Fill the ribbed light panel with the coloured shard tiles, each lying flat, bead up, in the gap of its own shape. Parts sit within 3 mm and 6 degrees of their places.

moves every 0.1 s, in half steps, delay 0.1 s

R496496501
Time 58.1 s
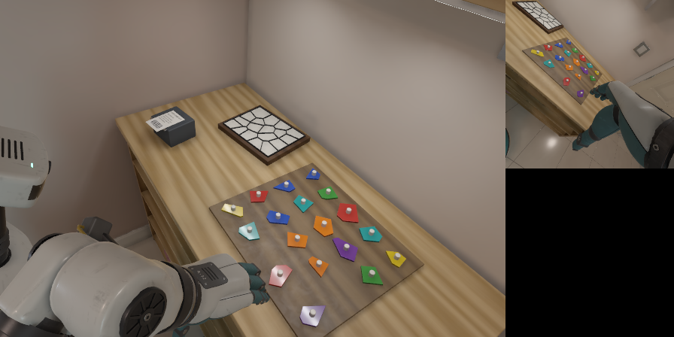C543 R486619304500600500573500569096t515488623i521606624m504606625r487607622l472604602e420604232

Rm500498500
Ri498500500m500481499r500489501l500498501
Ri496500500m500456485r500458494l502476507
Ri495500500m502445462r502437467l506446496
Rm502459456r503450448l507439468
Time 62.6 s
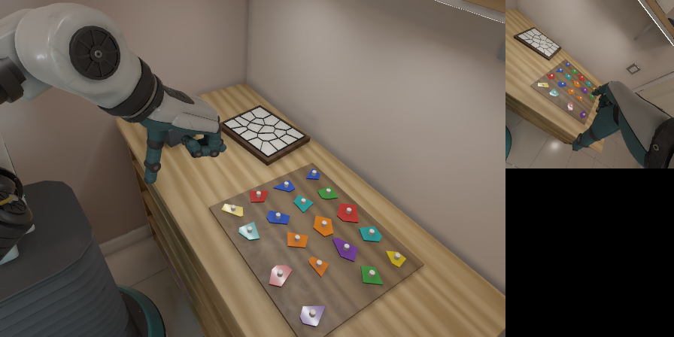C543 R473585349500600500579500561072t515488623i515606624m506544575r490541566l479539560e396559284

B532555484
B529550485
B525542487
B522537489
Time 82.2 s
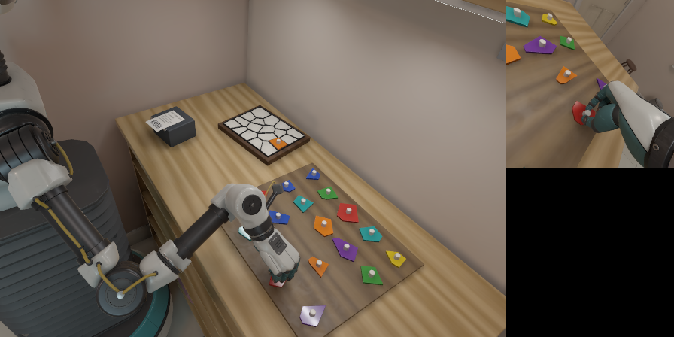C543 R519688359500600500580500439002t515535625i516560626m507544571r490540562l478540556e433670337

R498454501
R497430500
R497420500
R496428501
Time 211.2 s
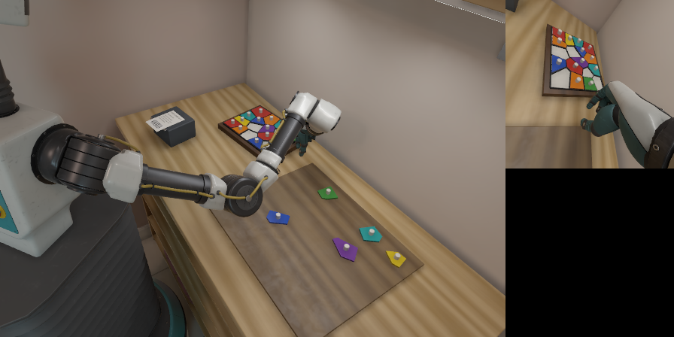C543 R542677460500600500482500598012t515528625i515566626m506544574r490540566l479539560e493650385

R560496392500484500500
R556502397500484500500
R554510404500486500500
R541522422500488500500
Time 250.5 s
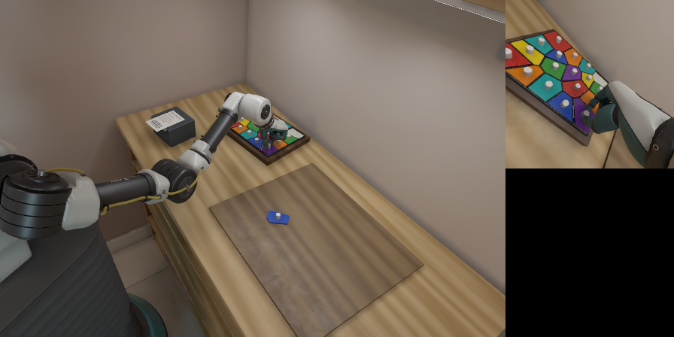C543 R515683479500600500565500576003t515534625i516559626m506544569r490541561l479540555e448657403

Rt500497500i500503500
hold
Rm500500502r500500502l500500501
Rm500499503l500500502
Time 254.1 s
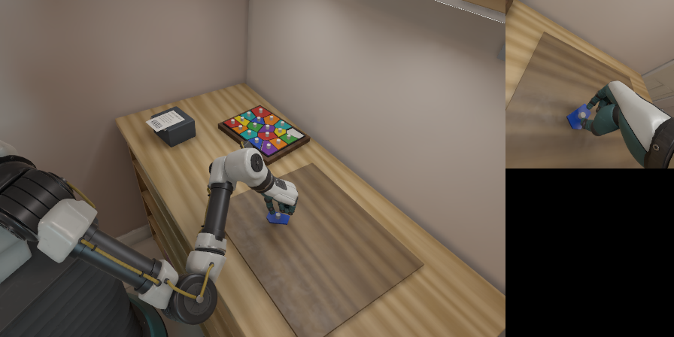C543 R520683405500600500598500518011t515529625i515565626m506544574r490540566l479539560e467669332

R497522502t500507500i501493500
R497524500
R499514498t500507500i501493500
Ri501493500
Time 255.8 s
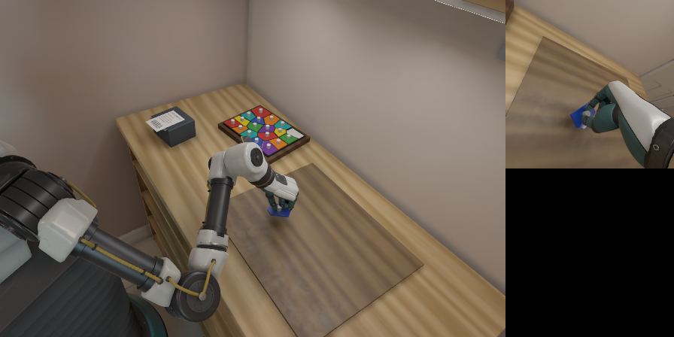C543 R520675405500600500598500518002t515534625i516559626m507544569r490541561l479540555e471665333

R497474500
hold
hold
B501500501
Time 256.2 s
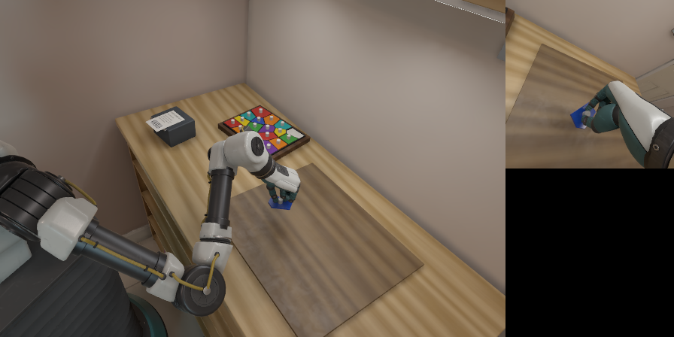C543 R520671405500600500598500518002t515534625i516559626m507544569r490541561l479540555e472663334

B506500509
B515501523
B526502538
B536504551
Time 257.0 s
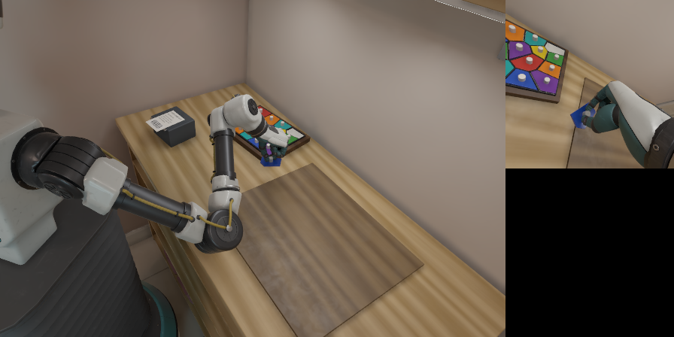C543 R513672454500600500593500537002t515534625i516559626m507544569r490541561l479540555e479664375

B526503539
B516502524
hold
hold
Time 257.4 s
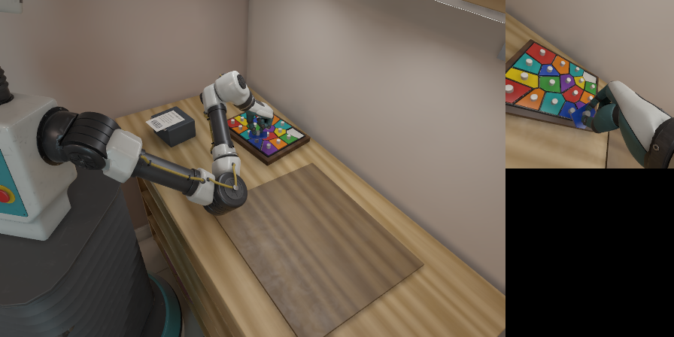C543 R503672483500600499588500548002t515534625i516559626m507544569r490541561l479540555e481663400

hold
hold
hold
hold
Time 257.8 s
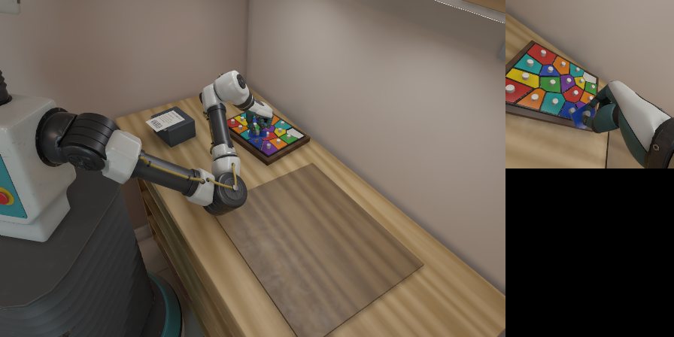C543 R504671481500600500588500548002t515534625i516559626m507544569r490541561l479540555e480663399

hold
hold
R508496504500506500500
R521496511500516500500
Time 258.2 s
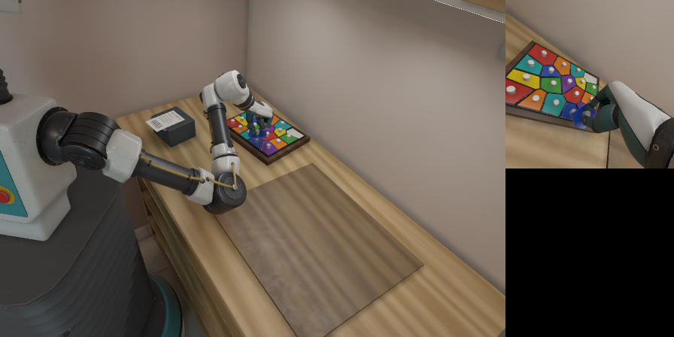C543 R504671482500600500588500548002t515534625i516559626m507544569r490541561l479540555e480664401

R539496523500526500500
R550496532502536499500
R562496537502544499500
R569496540500548500500
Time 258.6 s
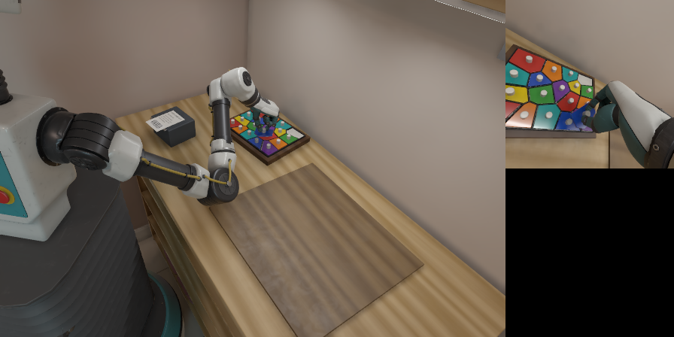C543 R511671486500600500594500534002t515534625i516559626m507544569r490541561l479540555e474668412

R569496540499546498500
R568496538500546497500
R562496533500542497500
R556496530500538497500
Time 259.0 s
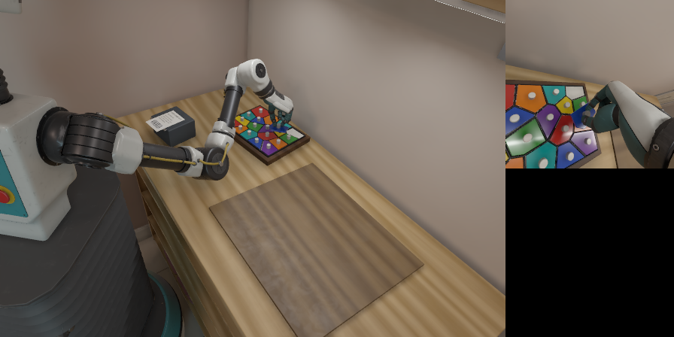C543 R526672495499600500600501500002t515534625i516559626m507544569r490541561l479540555e465661436

R552502528500536497500
R545506525500532497500
R539510520502526499500
R530514515502522499500
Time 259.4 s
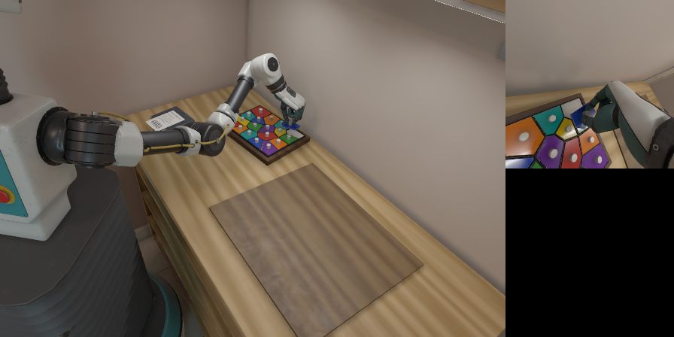C543 R535673500499600500598501480002t515534625i516559626m507544569r490541561l479540555e463652445

R520518510500516497500
R511518504500510497500
R504512502
R500506497
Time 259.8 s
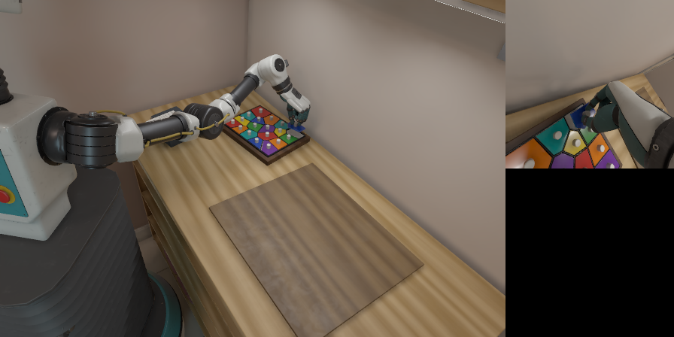C543 R540677503500600500595500469002t515534625i516559626m507544569r490541561l479540555e462643451

hold
hold
hold
hold
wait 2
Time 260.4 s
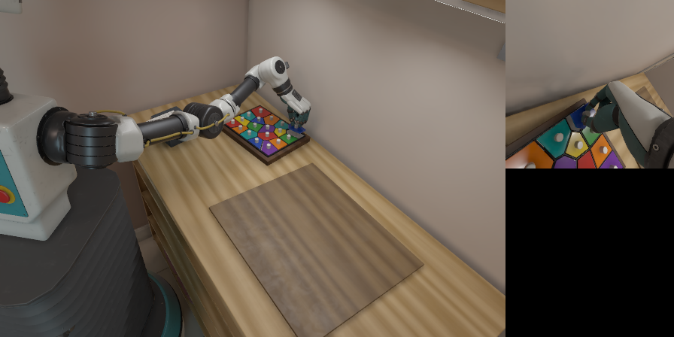C543 R540678503500600500595500468002t515534625i516559626m507544569r490541561l479540555e462642451

R495494494
hold
hold
hold
R495508497
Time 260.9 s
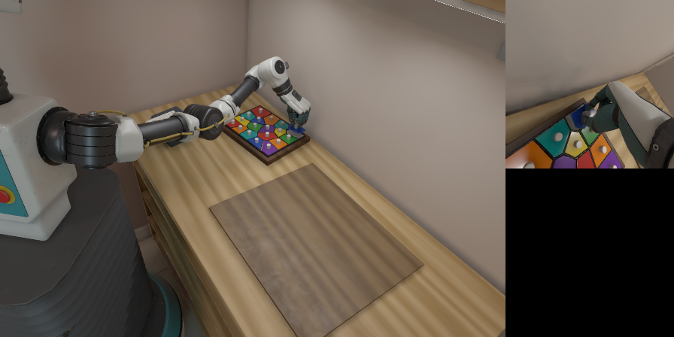C543 R540678503500600500595500468002t515534625i516559626m507544569r490541561l479540555e462643451

R492520496
R492522496
R495514497
R495508497
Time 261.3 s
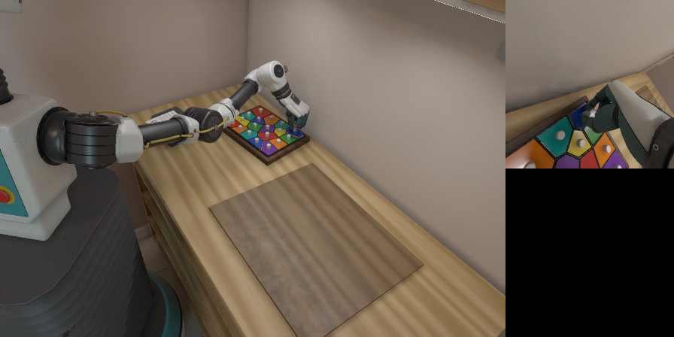C543 R539682503500600500595500468002t515534625i516559626m507544569r490541561l479540555e462645450

R495508497t500504499i501496499
Rt500501500i500499500
R498502497t500499500i500501500
Rt500496500i499503500
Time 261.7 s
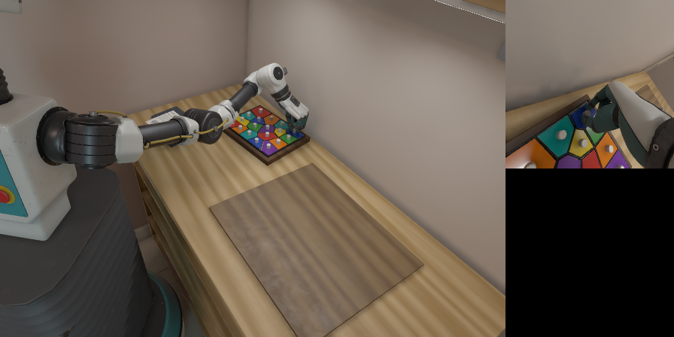C543 R539683502500600500595500468003t515534625i516559626m507544569r490541561l479540555e461646450

Rt500496500i499503500
hold
Ri500502500
Rt500497500
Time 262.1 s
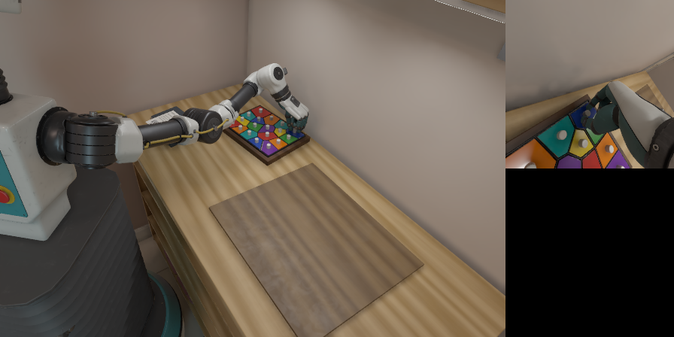C543 R539683503500600500595500468006t516532625i515562626m507544569r490541561l479540555e461646450

hold
Rt500497500i500503500m500500502r500500502l500500502
R496488498m500499503l500499503
R498484497t500499500m500499504r499500503l501498503
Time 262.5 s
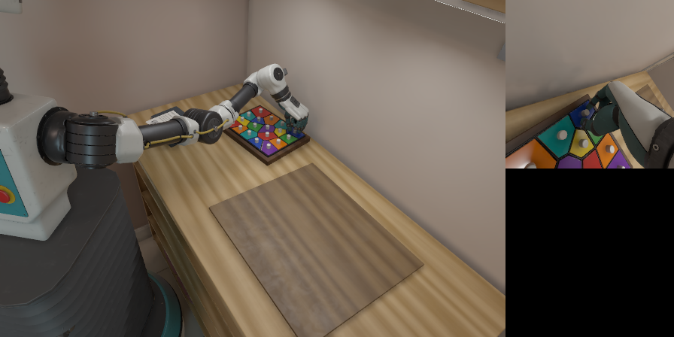C543 R539684502500600500595500468011t515528625i516564626m507544570r490541562l478540556e461646450

R498476497l501499503
R496474495m500500502r500500502l500500502
R498474497r500500502
R498482497m500500501
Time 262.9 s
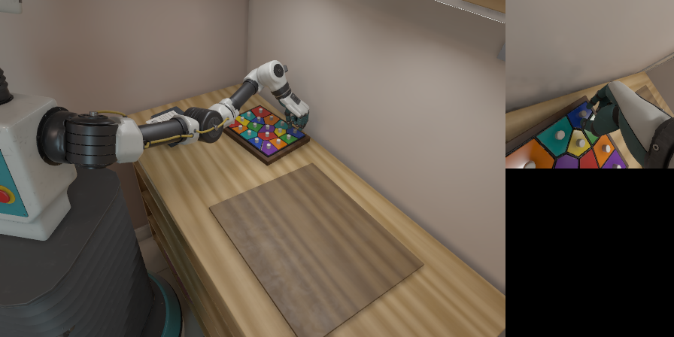C543 R539680502500600500595500468011t515528625i516565626m507543573r490541565l478539559e462645450

R498488497r500499501
R496492498
hold
hold
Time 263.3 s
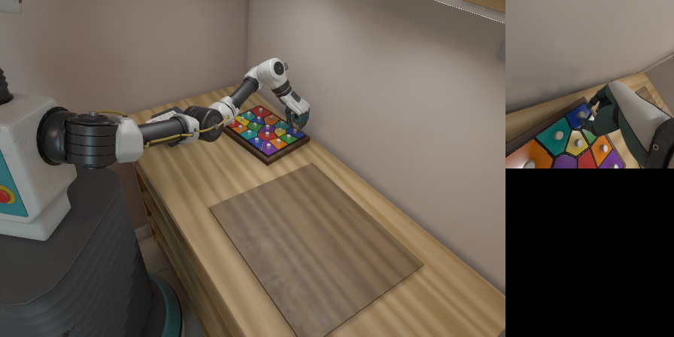C543 R539679503500600500595500468011t515528625i516565626m507543574r490540566l478539559e462644451

hold
R496476495
R495454494500498500500t500495500i500505500
R492428493500494500500t500483500i500517500
R488414491500490500500
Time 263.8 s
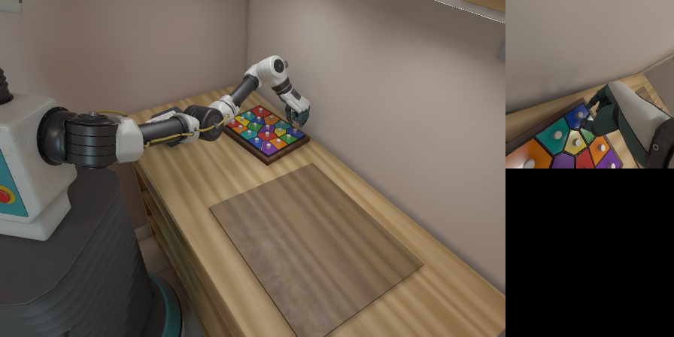C543 R539674502500600500595500469015t515525625i516568626m507543574r490540566l478539559e462643451

R482404486500482500500
R475406481500472500500
R467430478500464500500
R463456476500458500500
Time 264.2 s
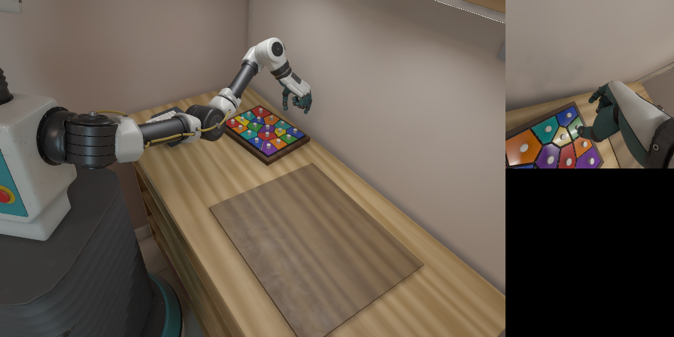C543 R536657500500600500598500483036t515511625i516582626m507543574r490540566l478539559e465645448

R462480474498456501500
R465490474500458500500
R467496478501466502500
R475496484501474502500
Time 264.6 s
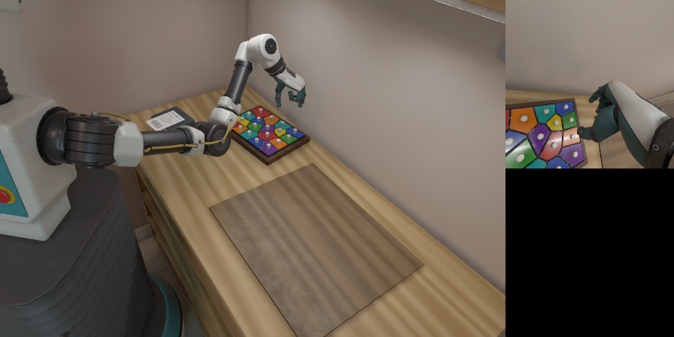C543 R529653495501600500599499511037t515511625i516582626m507543574r490540566l478539559e469654438

R484496490498484501500
hold
hold
hold
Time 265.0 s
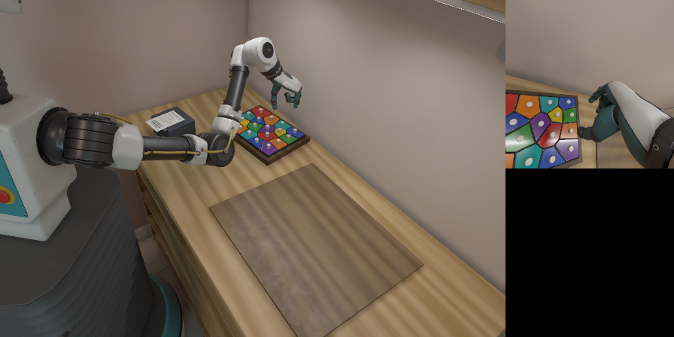C543 R527653494500600500598500520037t515511625i516582626m507543574r490540566l478539559e471655435

hold
hold
hold
R500496500
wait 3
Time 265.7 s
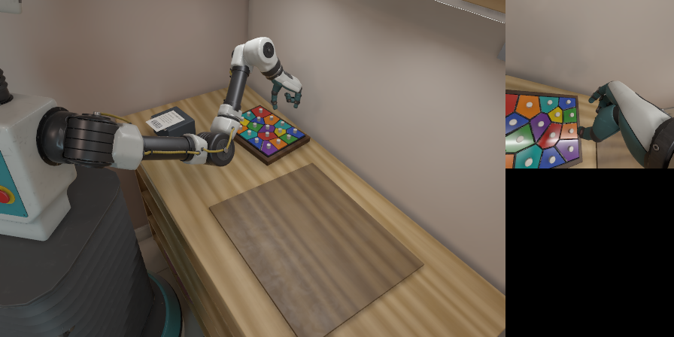C543 R527654494500600499598500520037t515511625i516582626m507543574r490540566l478539559e471655435

hold
hold
hold
hold
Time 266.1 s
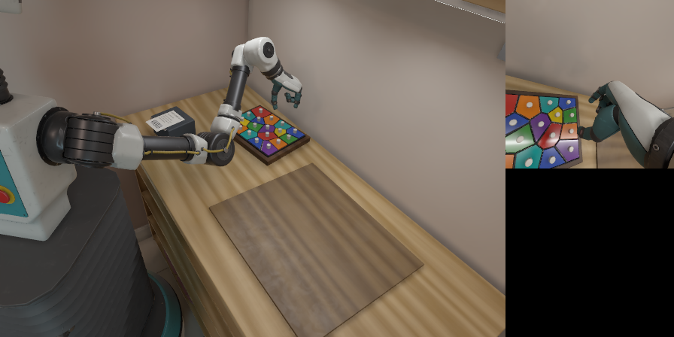C543 R527654494500600500598500520037t515511625i516582626m507543574r490540566l478539559e470655435

hold
hold
hold
hold
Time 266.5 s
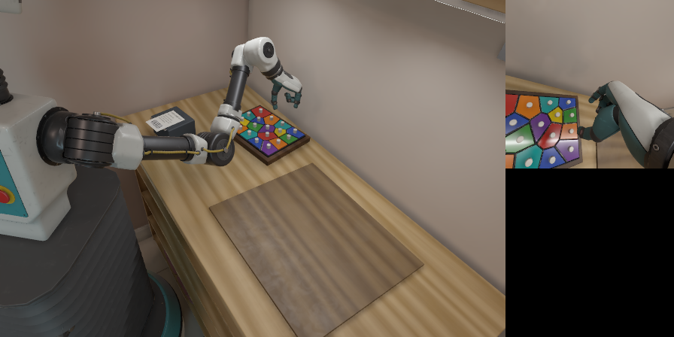C543 R527654494500600500598500520037t515511625i516582626m507543574r490540566l478539559e470655435

done
